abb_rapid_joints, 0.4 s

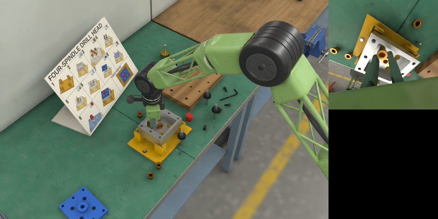R joints 4 42 92 0 46 -42, 919 -55 91, 0 0 -100, 62 -79 0, 23. Torso joints 572. Base. Camera 426 695 1202, 33 -57 -75, -86 -51 0
MoveAbsJ [3.7,41.8,91.8,0.2,46.2,-42.0], vmax, fine, tool0;
g_MoveTo 23.0;
Set_torso [572.1];
Set_base [0.0,0.0,0.0];

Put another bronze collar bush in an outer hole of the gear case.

MoveAbsJ [3.7,42.3,92.2,0.2,45.2,-42.0], vmax, fine, tool0;
g_MoveTo 12.5;
Set_base [0.0,-0.2,0.0];
